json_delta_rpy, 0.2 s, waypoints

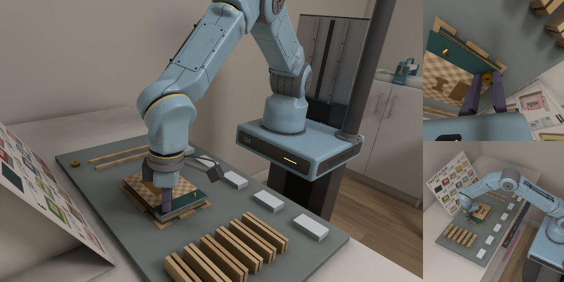R 646 160 58, 0 0 -100, 62 78 0, 21. Base. Camera 902 558 410, -61 -67 -41, -76 65 6

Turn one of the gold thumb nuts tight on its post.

{"arm": {"position": {"x": 3.9, "y": -4.2, "z": 0.0}, "rotation": {"roll": -0.2, "pitch": -0.2, "yaw": -27.5}, "grip": 0.20}}
